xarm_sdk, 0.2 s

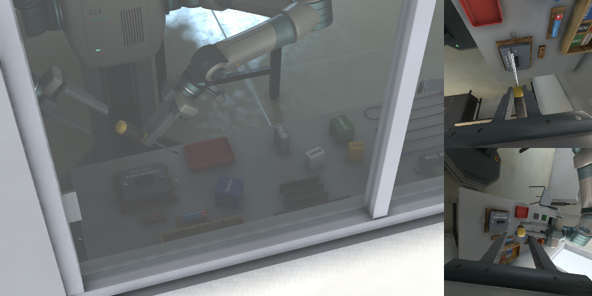R 553 -132 280, 0 70 -71, 0 71 70, 60. L 554 -10 186, 0 -66 -75, 100 1 0, 26. Base. Camera 1875 -185 1446, -68 19 -70, 28 96 -1
right.set_servo_cartesian([552.9, -131.5, 280.3, 135.3, 0.0, 179.8])
right.set_gripper_position(396)
left.set_servo_cartesian([553.5, -10.1, 185.7, -179.7, 41.0, 90.5])
left.set_gripper_position(175)
base.move(0.0, 0.0, 0.0)

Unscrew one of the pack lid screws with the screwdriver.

right.set_servo_cartesian([552.7, -131.6, 280.2, 135.3, 0.1, 179.8])
left.set_servo_cartesian([553.4, -32.3, 186.7, -179.9, 41.5, 90.2])
left.set_gripper_position(2)
